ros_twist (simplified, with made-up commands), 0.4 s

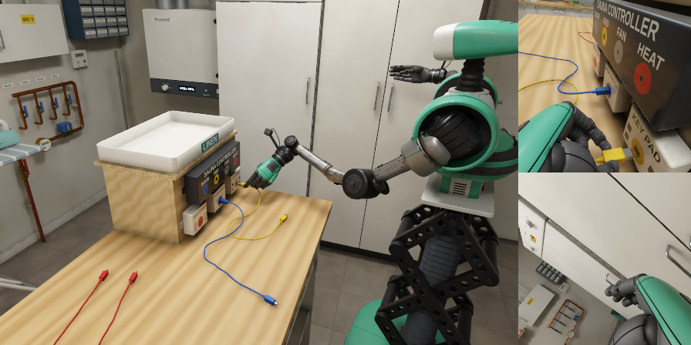R 311 -506 1282, 85 53 -2, 53 -85 -2, 96, tips 15 -12 123, 21 106 124, 4 106 125, -13 107 122, -28 104 102. L 649 199 932, 66 16 -74, 22 -97 -2, 3, tips 16 -35 124, 15 -61 125, 7 -45 63, -11 -43 56, -22 -42 51. Base. Camera 12 1207 1540, 46 -78 -43, -86 -51 1

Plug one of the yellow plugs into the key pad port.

right_twist: {linear: {x: 0.000, y: 0.000, z: 0.000}, angular: {x: 0.00, y: 0.00, z: 0.00}}
right_gripper: {position: 0.096}
right_thumb: {thumb_x: 0.000, thumb_y: 0.000, thumb_z: 0.000}
right_index: {index_x: 0.000, index_y: 0.000, index_z: 0.000}
right_middle: {middle_x: 0.000, middle_y: 0.000, middle_z: 0.000}
right_ring: {ring_x: 0.000, ring_y: 0.000, ring_z: 0.000}
right_little: {little_x: 0.000, little_y: 0.000, little_z: 0.000}
left_twist: {linear: {x: 0.013, y: 0.008, z: 0.002}, angular: {x: -0.01, y: 0.10, z: 0.00}}
left_gripper: {position: 0.000}
left_thumb: {thumb_x: 0.000, thumb_y: 0.000, thumb_z: 0.000}
left_index: {index_x: 0.000, index_y: 0.000, index_z: 0.000}
left_middle: {middle_x: 0.000, middle_y: 0.000, middle_z: 0.000}
left_ring: {ring_x: 0.000, ring_y: 0.000, ring_z: 0.000}
left_little: {little_x: 0.000, little_y: 0.000, little_z: 0.000}
cmd_vel: {linear: {x: 0.000, y: 0.000}, angular: {z: 0.000}}
